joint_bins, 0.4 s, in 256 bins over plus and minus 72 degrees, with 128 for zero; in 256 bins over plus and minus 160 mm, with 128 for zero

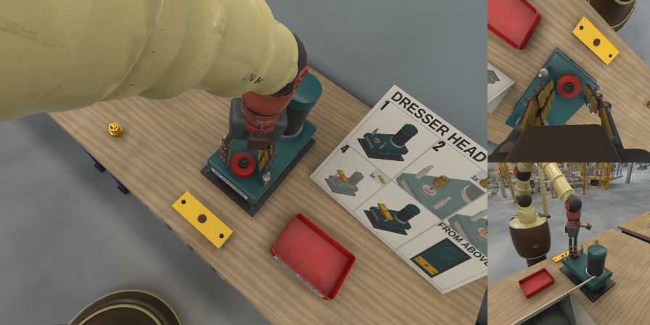R joints -16 24 24 83 0 49 142, 640 174 993, 0 0 -100, -81 59 0, 67. Torso joints 261. Camera 424 10 1514, 36 27 -89, 79 -60 13

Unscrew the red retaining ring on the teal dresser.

128 129 129 128 128 126 128 130 128
